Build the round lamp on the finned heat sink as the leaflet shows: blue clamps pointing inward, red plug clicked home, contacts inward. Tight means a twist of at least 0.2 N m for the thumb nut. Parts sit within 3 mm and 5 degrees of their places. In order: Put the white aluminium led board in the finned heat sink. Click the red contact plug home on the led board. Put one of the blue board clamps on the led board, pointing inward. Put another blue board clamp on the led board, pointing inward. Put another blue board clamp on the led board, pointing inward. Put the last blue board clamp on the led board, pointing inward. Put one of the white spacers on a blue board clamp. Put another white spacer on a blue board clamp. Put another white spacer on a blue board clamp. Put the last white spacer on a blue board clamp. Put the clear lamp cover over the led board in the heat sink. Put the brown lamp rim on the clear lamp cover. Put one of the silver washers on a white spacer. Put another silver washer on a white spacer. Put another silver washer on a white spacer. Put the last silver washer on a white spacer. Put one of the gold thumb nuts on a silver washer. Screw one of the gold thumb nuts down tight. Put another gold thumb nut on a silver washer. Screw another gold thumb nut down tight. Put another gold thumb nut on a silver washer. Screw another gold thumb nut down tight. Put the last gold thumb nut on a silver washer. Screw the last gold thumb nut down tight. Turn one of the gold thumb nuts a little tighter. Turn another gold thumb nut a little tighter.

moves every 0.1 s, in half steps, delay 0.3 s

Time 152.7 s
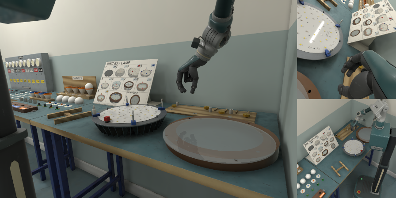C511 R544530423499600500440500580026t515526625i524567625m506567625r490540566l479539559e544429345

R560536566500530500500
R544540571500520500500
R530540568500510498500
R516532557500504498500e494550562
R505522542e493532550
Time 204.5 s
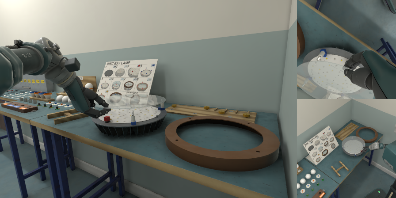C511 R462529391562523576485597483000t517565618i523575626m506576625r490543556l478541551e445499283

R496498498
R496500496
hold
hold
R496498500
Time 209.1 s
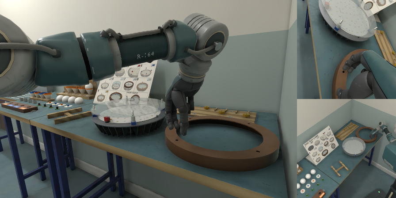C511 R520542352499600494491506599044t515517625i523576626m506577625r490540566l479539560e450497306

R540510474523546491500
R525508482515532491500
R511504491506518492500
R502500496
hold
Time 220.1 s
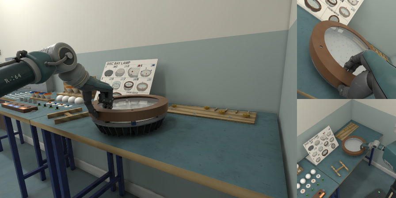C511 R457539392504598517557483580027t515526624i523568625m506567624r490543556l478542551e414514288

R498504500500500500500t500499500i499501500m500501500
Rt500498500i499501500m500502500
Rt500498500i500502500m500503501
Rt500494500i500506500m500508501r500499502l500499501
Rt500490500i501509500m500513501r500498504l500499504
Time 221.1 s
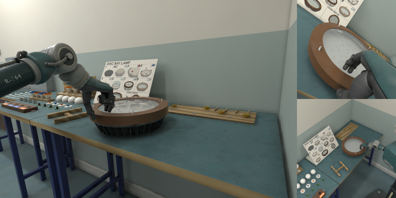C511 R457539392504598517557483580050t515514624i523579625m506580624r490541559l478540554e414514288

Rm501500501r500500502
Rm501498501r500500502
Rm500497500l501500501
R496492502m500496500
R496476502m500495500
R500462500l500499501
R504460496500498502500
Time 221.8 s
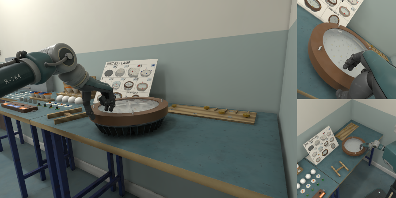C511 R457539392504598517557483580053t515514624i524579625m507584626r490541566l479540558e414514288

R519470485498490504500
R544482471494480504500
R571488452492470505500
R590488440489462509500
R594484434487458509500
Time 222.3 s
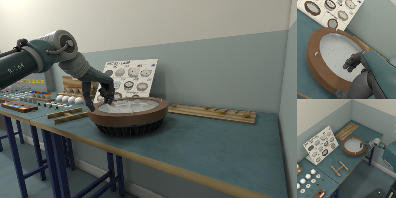C511 R459531390502599516553486583050t515514624i524579625m507580626r490541566l479539560e423511287

R590484438489460509500
R573486449492466507500
R552488463494474504500
R529492478496484502500
R509496491
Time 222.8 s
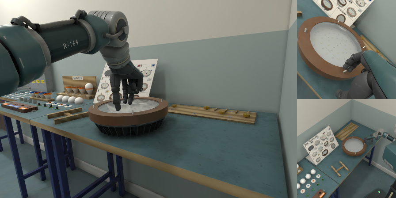C511 R483528373491599504522498598050t515514624i524579625m507580626r490541566l479539560e447496277

hold
hold
hold
hold
hold
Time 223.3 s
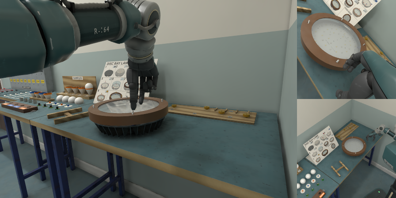C511 R489527369489599501512500599050t515514624i524579625m507580626r490541566l479539560e451494277

R498502500498500500500
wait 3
Rt500499501i500502501m499499499
Rt499494502i498508502m499489495
Rt499485501i495517501m498473480
Rt500478499i493520498m500467462
Rt501480498i494518497m501477457
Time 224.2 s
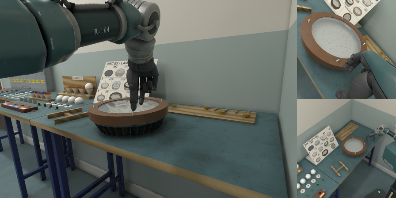C511 R489528369489599500512501599052t515512625i523582626m506577624r490541566l479539560e451494277

Ri496510497m501490470
Rm500499488
Rm500500495
hold
hold
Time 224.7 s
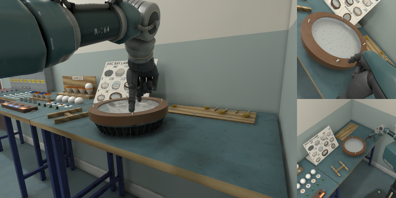C511 R489527369489599500512501599071t516489623i516605624m506544577r490541566l479539560e451494277

B502500501
B507499504
R498500502 B514499508
B522498513
B529498517
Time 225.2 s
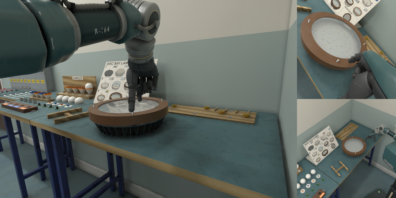C511 R489527370489599500512501599072t516488623i515605624m506544574r490541566l479539560e452494278

B535498521
B541498523
B545497526
B549497528
B551497530
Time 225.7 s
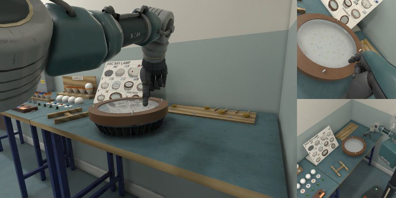C511 R499528388489599500505501600072t516488623i515605624m506544574r490541566l479539560e468494294

B553497531
B554497532
B553498531
B552498530
B549497529
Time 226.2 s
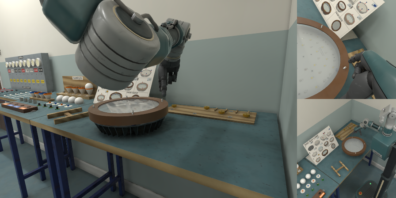C511 R514528420489599498494501600072t516488623i515605624m506544574r490541566l479539560e493494323

B545497527
B541497524
B536498520
B530498517
B522498513
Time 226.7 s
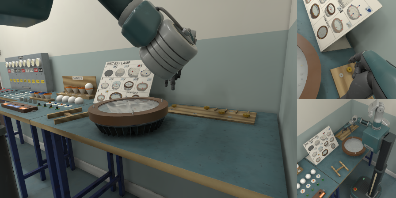C511 R523528451489599497484501599072t516488623i515605624m506544574r490541566l479539560e513494351

B515499509
B508500505
hold
hold
hold
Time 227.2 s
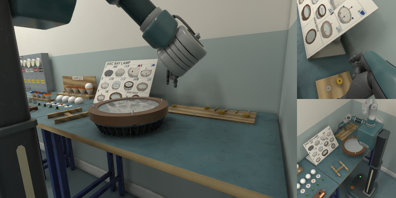C511 R527528464490599497479501598072t516488623i515605624m506544574r490541566l479539560e520494364

hold
hold
hold
hold
hold
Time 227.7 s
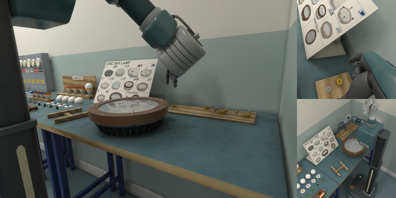C511 R526528464490599497479501598072t516488623i515605624m506544574r490541566l479539560e520494365

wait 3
R496520502t500510502i500489502
R494542504t500515501i500483499
R492562503500498500500t500515499i500483496
R492574505t499511494i499487489
R494576506t499510487i500488484
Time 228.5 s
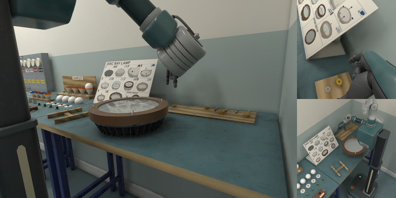C511 R526531464490599497479501598064t516493624i515599625m506544574r490541566l479539560e519495365

R494570506502498498500t500511485i501490488
R494554504t501510488i502490494
R494538502t501512493i501492498
R496518500t500501499i501498499
R496506500t500506498i501493498m500500498r500500498l500500498
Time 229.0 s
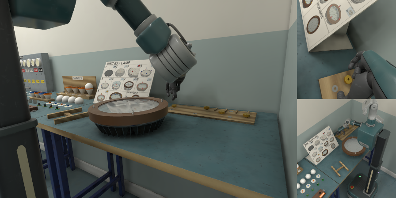C511 R525549466490599497478500597031t516514611i516576608m506544574r490541566l479539560e514499367

Rt501502499i500498500m500499500r500499500l501500500
R498498500m500500501
Rt501502500r500500501l500500501
Rt500502500i500497500m500501500
R498496498t500507498i501492497m500500497r500500498l500500498
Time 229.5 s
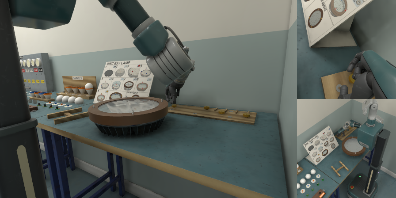C511 R525553466490599497478500597018t517523606i517568607m506543573r490540565l479539559e513500367

Rt500501500i500499500m500499500r499500500l501500500
R498496500t500500501i499503501m500500501r500500501l500500501
R498498500i499505502m500500502l500500501
hold
hold
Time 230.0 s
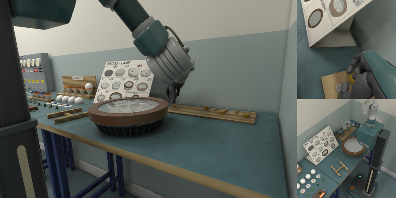C511 R525553466490599497478500597013t517526606i517566607m506543574r490540566l479539559e513499367

R501518488500502500500
R504536476
R503542478500502500500
R501536486500502500500
R498520496
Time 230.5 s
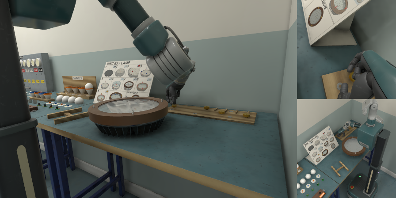C511 R525557464490599497478500598016t517525607i517568608m506543574r490540566l479539559e512500365

hold
hold
hold
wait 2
R496502498
hold
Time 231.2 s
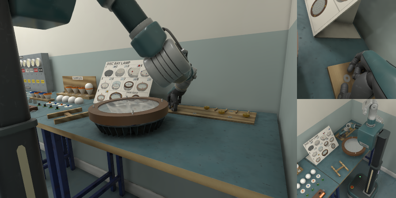C511 R526561462490599498479500598016t517525606i517568608m506543574r490540566l479539559e511501365

hold
R496504500
Rt501500500
Ri500501500
hold
R496504498
hold
Rt500502500i500498500
Rt500505500i500496500
hold
R496502500i500496501
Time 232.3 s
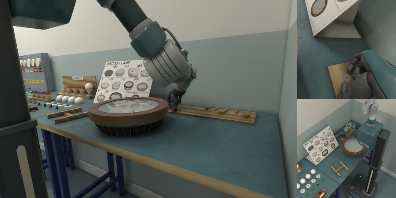C511 R526562462490599498479500598015t517526606i517569607m506543574r490540566l479539559e511501365

Ri500496501
Ri500496501
Rt500502500i500495500
Rt500502500i500495500
Rt500503500i500495500
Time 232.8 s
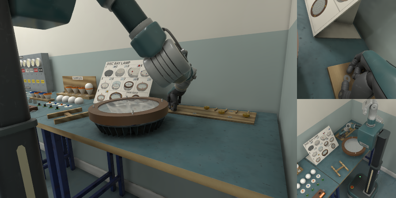C511 R526562462490599498479500598007t517531606i518563608m506543574r490540566l479539559e511501365

Ri500498500
R498502496t501501499m500500499r500500499
R498494496t501502498i501497498m500500497r500500497l501500497
R498484498
R498474500t500504499i501495498m500500497r500500497
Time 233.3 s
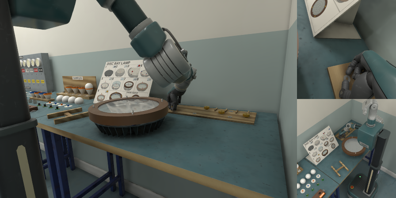C511 R526561462490599498479500598004t517532606i518560608m506543574r490540566l479539559e511501365

R498466500m500500497r500500497l501500497
R498452500m500500497r500500497
R494438500500498500500m500500497r500500497
R476432496500488500500t500504498m500500497r500500497l500501498
R452434493500476500500
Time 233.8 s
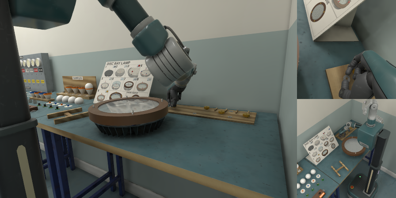C511 R526554462490599497479500598004t518532607i518559608m506544569r490540561l479539555e513499363

R419450489500458500500m500501497r499501498
R395468483500444500500
R381478480498436502500l500501499
R379480480498434502500
R379480480500434500500r500502499
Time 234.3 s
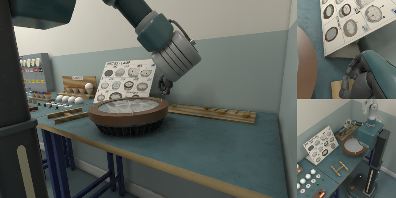C511 R510540459491599495452500588005t518532607i518559608m506544565r490540558l479540553e517497362

R379482480500436500500
R389484481500442502500
R407488484500450502500
R439500490500468500500
R466514494498484500500
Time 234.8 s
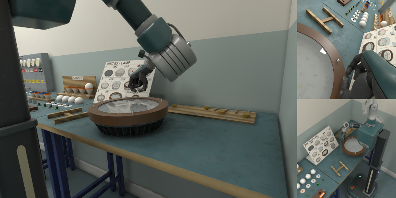C511 R477534453496599490409500542005t518532607i518559608m506545564r490542557l479541552e515498371

R488514497498494502500
R496504500500498502500
hold
hold
R496508506
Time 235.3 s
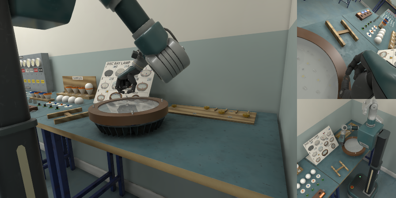C511 R471536452496599489405500531005t518532607i518559608m506545564r490542557l479541552e513499375

R495516510500500498500
R498518508
R498514502
R498508498
hold
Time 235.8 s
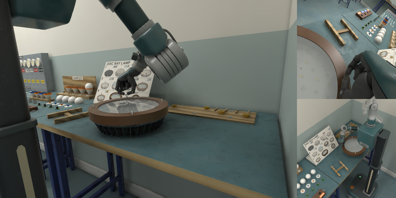C511 R471539454497599489405500531005t518532607i518559608m506545564r490542557l479541552e512500376

R498500500
hold
R498500500
R498506500
R500512500498500498500
hold
R498502500500500500500t499503498i500497499m500500501r500500501l500500501
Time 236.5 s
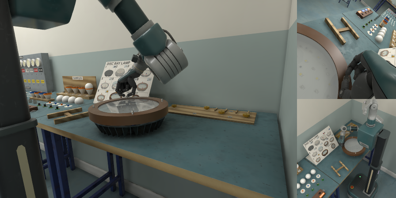C511 R471540453497599490405500531004t518532607i518559608m506545564r490542557l479541552e512500376

Rm500500502r500499502l500500502
Rm500499503
Rt500502499i501498499m500500502
Rt500501500i500499500m500500499r500501499l500500499
Rt500499500i500501500
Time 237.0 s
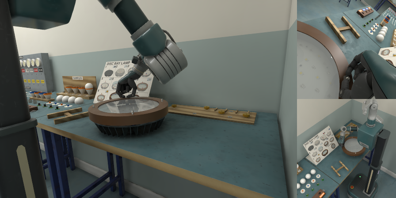C511 R471541453497599489405501531004t518533606i518559608m506544566r490542559l478541553e511500376

Rt500498500
Rt500497501i500503500
Rt500497500i499503500
R498498500t500494501i499508500m500500501r500499501l500500501
R498484500t499493500i498510500m500499505r500500502l500500502e498502502
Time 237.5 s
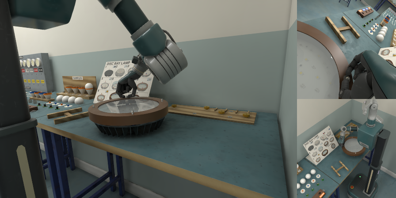C511 R471541453497599489405501531006t518532606i518560608m506544565r490542558l478541553e511500376

R498468500t499496500i499507500m500500506r500501504l500500503
R498456500i500502499m500500506r500500504l501498504
R508452499500502500500t500501499m500500504r500500502l501499504
R543470493500510500500m500500503r500500502l501499503
R579496487500516500500i500499500r500500502
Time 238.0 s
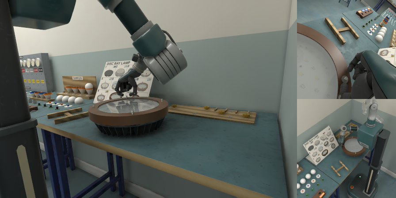C511 R471537454497599489405501531018t517524607i517570608m506544570r490543561l478541555e512500376

R603512482500520500500l500500501
R613516481500522500500r500499501
R615516483500522500500
R613516483500522498500r500499501
R613516483500522498500
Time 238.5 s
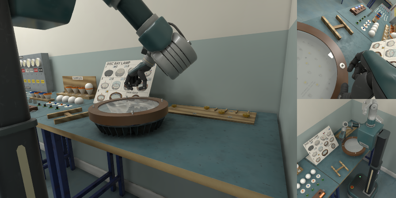C511 R490534451496599490410501543016t517525606i517569607m506544574r490542564l479539559e519495368

R615516481500522500500r500499501
R615516481500522500500
R613518481500522498500
R609518483502522498500
R605520485502520498500
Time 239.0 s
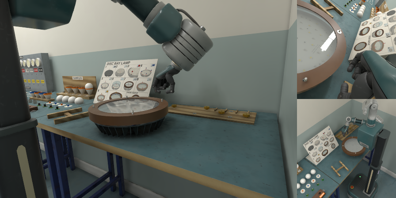C511 R522538447493599490420500561016t517525606i517569607m506544574r490541566l479539559e525489362

R579534487500516498500
R549546491500510498500
R520546495
R506538498
R498522500
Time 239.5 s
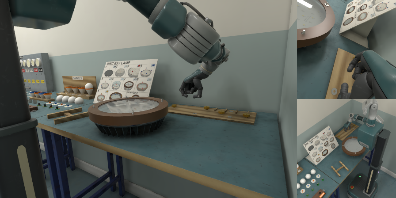C511 R548546443492599492432500574016t517525606i517569607m506544574r490540566l479539559e527487365

hold
hold
hold
R494518494500502500500
R493538488
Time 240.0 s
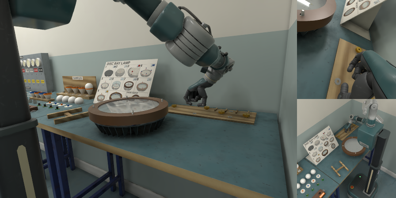C511 R550553443492599493433500574016t517525606i517569607m506544574r490540566l479539559e526488367

R491544489
R492536494
R496520496
R498506498
Rt500500501
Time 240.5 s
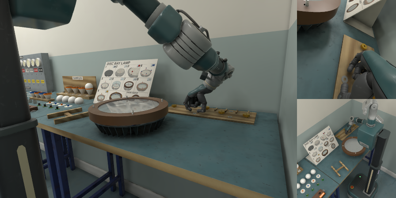C511 R549561441492599493434500575016t517525606i517569607m506544574r490540566l479539559e524490368

Ri500500501
Rt500502501i500498501
Rt500504501i500496501
R496500498i500495500
Rt500504500i500495500
Ri500495500
Ri500495500
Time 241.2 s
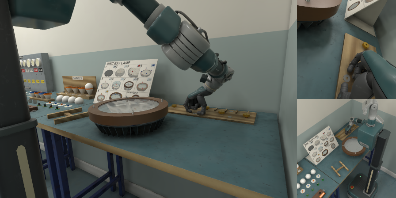C511 R550562441492599493434500575013t517527606i517566608m506544574r490540566l479539559e524490368

Rt500502500i500495500
Rt500503500i500495500
Rt500504500i500495500
Rt500501499i500499499
R496500498t501503498i501497498m500500497r500500497l500500498
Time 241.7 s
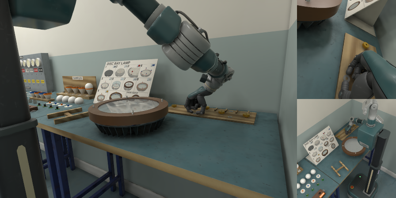C511 R549562441492599493434500575006t517531606i518560608m506544574r490540566l479539559e524490368

R496492498l501500497
R496480500t501504498i501495498m500500497r500500497
R498464500m500500497r500500497l501501498
R498452500t499503499m500500497r500500497l500500498
R498434500
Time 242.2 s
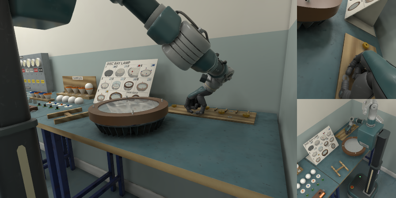C511 R549561441492599493434500575005t518532606i519559608m506544571r490540563l479539557e524490367

R492420499500498500500t499503498m500500497r500500497l500500498
R472418492500486500500
R445430484500472500500
R413454478498454500500m500501498r499501499l500501499
R391476473498440500500
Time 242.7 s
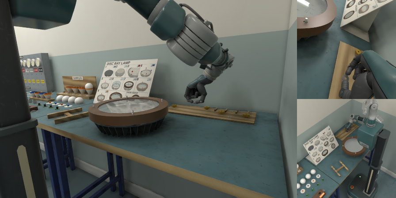C511 R547543440493599493431500572004t518532607i518559608m506544567r491540559l479540554e527486361

R382488470500434502500
R378492468500432502500r500501499
R376492466498430502500
R376492466498430500500
R376492468500430500500e495508520
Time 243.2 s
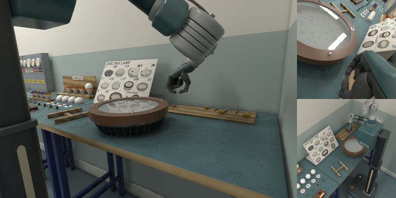C511 R523535434497599490406501533005t518532607i518559608m506545565r490541558l478541553e527486357

R374492470500430502500e512490533
R376490468498432502500e517484545
R376492466498432502500e510490559
R376492468500430502500e505492578
R374492468500430500500e500488600
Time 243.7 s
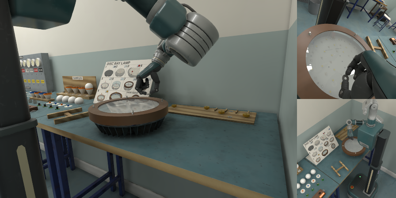C511 R491533424504599490405501469005t518532607i518559608m506545565r490542558l478541553e527486364

R374492468500432500500e488484620
R378494468500434502500e470490628
R396502471498442502500e455500613
R419512477498454500500e452502591
R451524487500474500500e470494558
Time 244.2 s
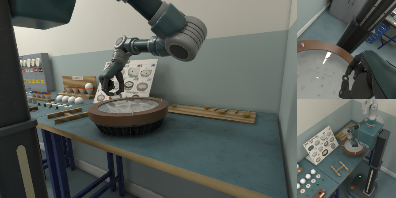C511 R459530415509599495442501418005t518532607i518559608m506545565r490542558l478541553e524484391

R478530495500490500500e486496525
R494522498
hold
hold
hold
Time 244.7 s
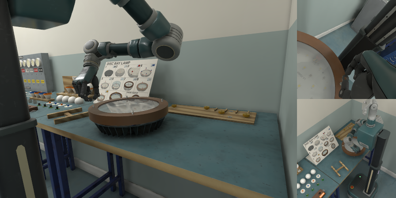C511 R444536411510599497468500405005t518532607i518559608m506545565r490542558l478541553e517484405

R496508508
R493516514
R493518512
R496516504500498498500
R498510500
